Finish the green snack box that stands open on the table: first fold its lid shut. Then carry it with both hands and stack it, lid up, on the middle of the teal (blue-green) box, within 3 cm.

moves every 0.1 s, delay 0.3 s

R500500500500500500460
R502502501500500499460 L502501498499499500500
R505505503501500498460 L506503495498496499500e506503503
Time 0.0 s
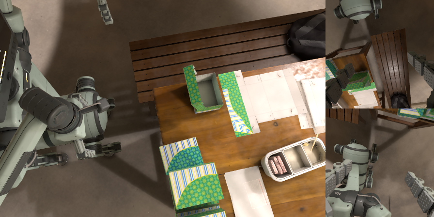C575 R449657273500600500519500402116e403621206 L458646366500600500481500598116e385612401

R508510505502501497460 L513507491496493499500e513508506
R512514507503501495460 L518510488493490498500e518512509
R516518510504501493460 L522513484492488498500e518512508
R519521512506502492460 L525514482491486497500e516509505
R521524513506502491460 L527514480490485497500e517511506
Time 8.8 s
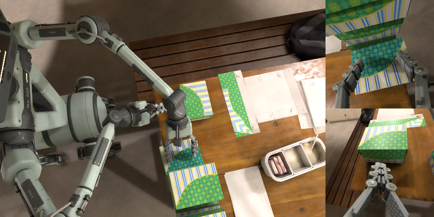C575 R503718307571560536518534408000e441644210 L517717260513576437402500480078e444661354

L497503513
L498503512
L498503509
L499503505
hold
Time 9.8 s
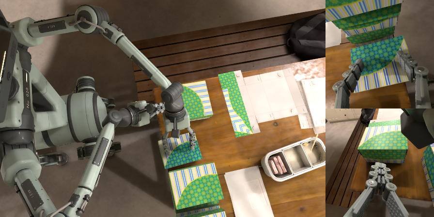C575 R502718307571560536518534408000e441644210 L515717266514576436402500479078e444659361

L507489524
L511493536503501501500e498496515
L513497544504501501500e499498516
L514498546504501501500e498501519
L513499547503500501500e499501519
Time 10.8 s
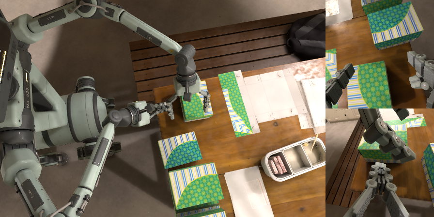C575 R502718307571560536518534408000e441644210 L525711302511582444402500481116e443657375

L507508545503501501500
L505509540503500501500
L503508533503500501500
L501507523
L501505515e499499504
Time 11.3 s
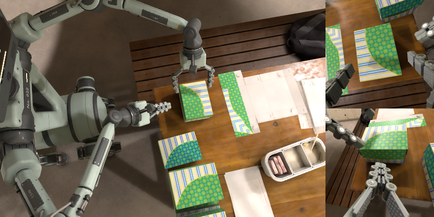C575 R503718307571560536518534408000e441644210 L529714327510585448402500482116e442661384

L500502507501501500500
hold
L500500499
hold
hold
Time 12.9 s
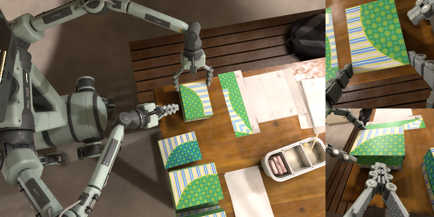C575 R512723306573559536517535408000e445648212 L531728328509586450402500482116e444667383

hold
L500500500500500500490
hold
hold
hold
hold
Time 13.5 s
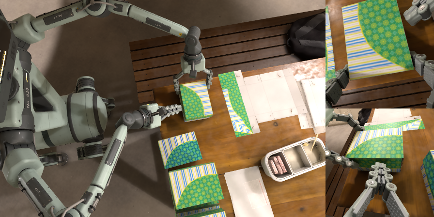C575 R513723306573558535516535408000e445649212 L531730327509586450402500482116e444667383

hold
L500500500500500500494
hold
hold
R503502501
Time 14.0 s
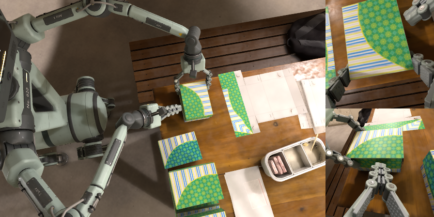C575 R513723306573558535516535408000e445649212 L531730327509586450402500482110e444667383

R506504503
R506505503
R505504503
R503498502 L500495500
R502491501 L499489499
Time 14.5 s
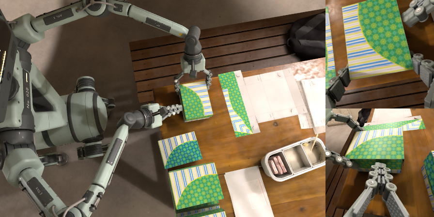C575 R515724306573558535516535408000e447649213 L531729327509586450402500482110e444667383

R501482500 L499481498
R501476500 L499475498
R501471500 L499471499
R501469500e489491494 L499469499
R501471500e492500490 L499471499
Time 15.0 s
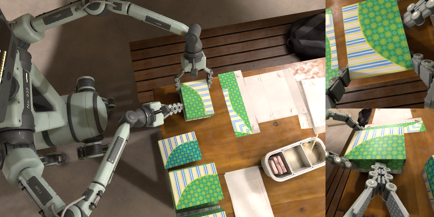C575 R516720307573558535516535408000e444645214 L531724328509586451402500482110e444665382

R501476499 L499477498
R501483500 L499483499
R501488501 L499489500
R502494500 L499495499
hold
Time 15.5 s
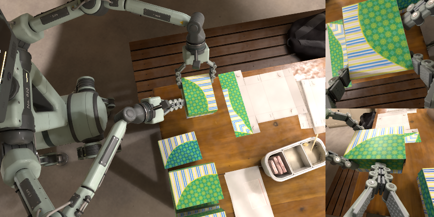C575 R516705307573558535516535408000e439641212 L531709327509586450402500482110e443660379

R501500500
hold
R501500499 L498501498
R499500494 L497500493
R496500487 L494500486
R493500478500499500500 L491500477e497490496
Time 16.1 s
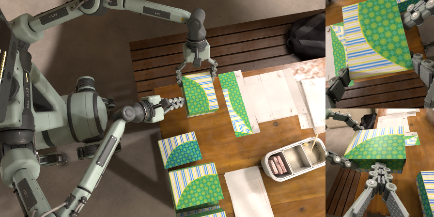C575 R516703307573558535516535408000e438640211 L531707327509586450402500481110e443659379

R491500471 L488500470500500500500
R488500462 L485500463
R486500457500500500500e468525458 L483501458
R485500454500499500500 L481501455500500500500
R485500453 L481500454
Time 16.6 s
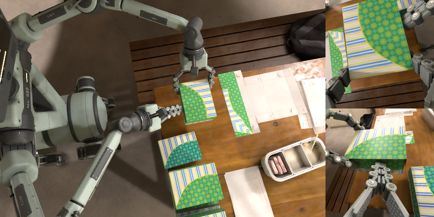C575 R512703296573558536518535408000e429645198 L527707316510587451402501480110e441654377

R485500454 L481500455
R486501457500500500500 L483500458499501501500
R488501464 L485501463
R491502472499500500500 L488501470e498496483
R494504481 L491503479e498497487
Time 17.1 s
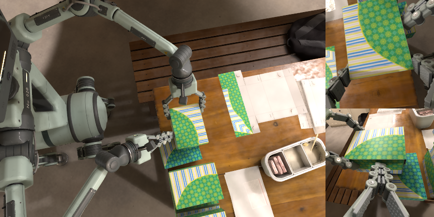C575 R503703271572558538519536409000e408670176 L518707292512587451402501478110e440649368

R496507488 L494506487500501500500e500501493
R499510494500500500500 L496509493
R500509498 L498509497
R501506500 L498506499
R501503501
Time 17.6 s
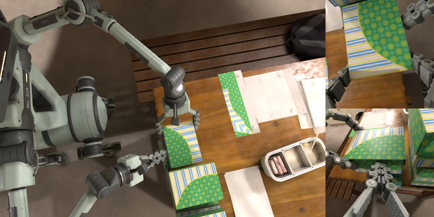C575 R499705259572558538520535409000e402693173 L514709280512587452402501478110e440648362

hold
hold
R496497497
R489491494500500500540 L498502499500501500510
R482484491500500500540
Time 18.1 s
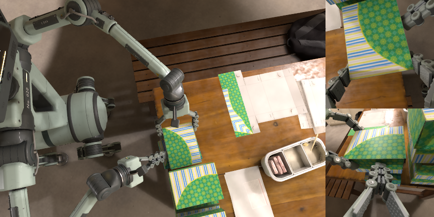C575 R499707259572558538520535409000e402694173 L513711280511586451403500478110e440649362

R477477489500500500540
R475468487500500500540
R476462488500499501540 L501500500
R479463490500500501540
R483469491499500500540 L501499501
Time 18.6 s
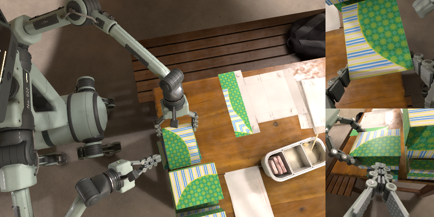C575 R490698254572558538520536409000e399707174 L513711280511587451402500478116e440649362

R488478494499500500540 L500493504
R492485496500500500540 L499486508
R496492498500500500540 L497477512
R499497500500500500540 L496469515
R500500501500500500540 L496460517
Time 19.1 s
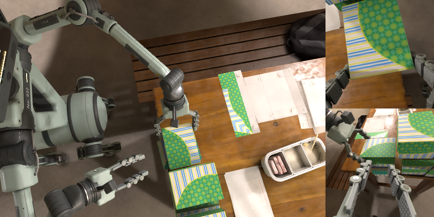C575 R481682249572558538520535409041e401703174 L513709281511586451402500478116e439648364

R500500500500500500540 L496457516
R500500500500500500536 L498459512e491486500
R500500500 L498465509e493489497
L498475506e496493498
L499484505e498496498
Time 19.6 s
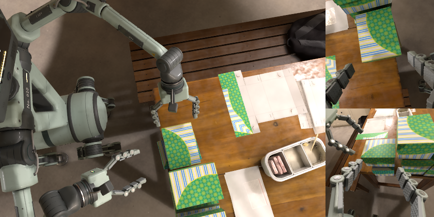C575 R480680249572558538520535409085e401703174 L511689289511586451402500478116e434639368

L500493502e499498498
hold
hold
hold
hold
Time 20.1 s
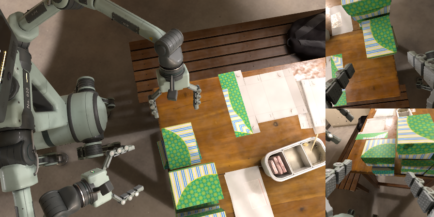C575 R480680249572558538520535409116e401703174 L510679292511587451402500478116e433637368

hold
hold
hold
hold
hold
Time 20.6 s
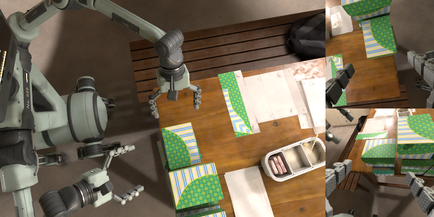C575 R480680249572558538520535409116e401703174 L510679292511587451402500478116e433637367

hold
hold
hold
hold
hold
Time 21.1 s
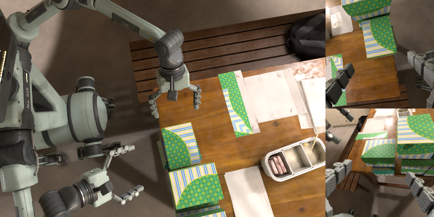C575 R480680249572558538520535409116e401703174 L510679292511587451402500478116e433637367

done
